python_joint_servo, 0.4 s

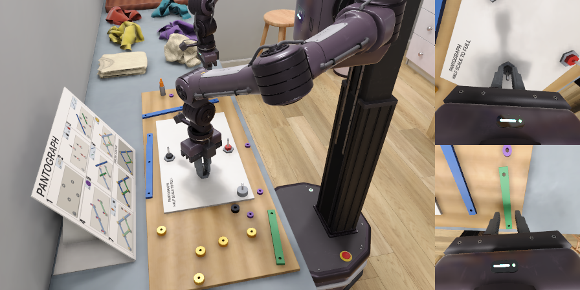R joints 94 74 -120 114 -65 -10 120, 372 -340 844, 0 0 -100, 14 -99 0, 33. L joints 87 34 -114 94 -64 -5 90, 467 156 820, 0 0 -100, -86 -50 0, 18. Torso joints 751. Base. Camera 540 924 1541, -12 -77 -63, -98 18 -3
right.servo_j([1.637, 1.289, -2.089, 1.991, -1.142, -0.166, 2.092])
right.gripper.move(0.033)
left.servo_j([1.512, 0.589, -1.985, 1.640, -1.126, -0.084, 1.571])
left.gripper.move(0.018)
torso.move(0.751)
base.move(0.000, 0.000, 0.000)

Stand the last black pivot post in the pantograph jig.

right.servo_j([1.579, 1.237, -2.137, 1.933, -1.038, -0.189, 2.074])
left.servo_j([1.506, 0.587, -1.988, 1.634, -1.120, -0.086, 1.568])
left.gripper.move(0.000)
torso.move(0.753)
